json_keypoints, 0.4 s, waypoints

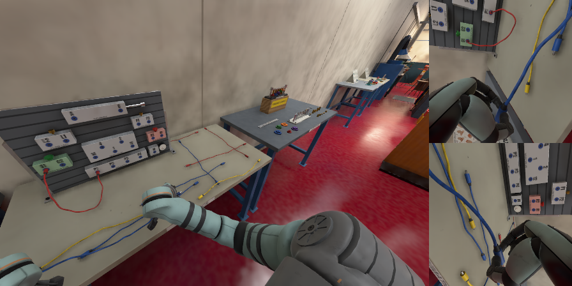R 469 -173 126, 1 -58 -81, 100 0 0, 3, tips 15 27 90, 15 48 92, 5 37 55. L 467 280 124, 0 57 -82, -100 0 0, 3, tips 15 -28 90, 16 -49 92, 6 -38 54. Base. Head -38 31. Camera 103 -49 639, 64 -53 -56, -61 -79 5
{"right": {"points": [468.3, -103.5, 223.5, 457.4, -173.3, 125.7, 480.4, -173.2, 125.8], "thumb": [15.3, 26.9, 90.1], "index": [15.3, 47.9, 91.7], "middle": [5.4, 37.1, 54.6]}, "left": {"points": [466.7, 211.9, 222.8, 455.7, 279.9, 123.8, 478.8, 279.9, 123.9], "thumb": [14.5, -27.5, 90.3], "index": [15.6, -48.7, 91.5], "middle": [5.7, -37.9, 53.8]}, "base": [0.0, 0.0, 0.000], "head": [-0.656, 0.541]}

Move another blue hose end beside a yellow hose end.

{"right": {"points": [469.4, -106.4, 222.6, 460.0, -175.8, 124.7, 480.0, -175.7, 124.8], "thumb": [15.3, 30.8, 88.4], "index": [16.2, 44.1, 89.9], "middle": [5.4, 37.6, 54.2]}, "left": {"points": [467.9, 209.0, 222.9, 458.4, 277.3, 124.2, 478.4, 277.3, 124.3], "thumb": [14.8, -31.4, 89.0], "index": [16.3, -44.7, 89.2], "middle": [5.7, -36.9, 54.7]}, "base": [-5.4, 9.9, -0.002]}
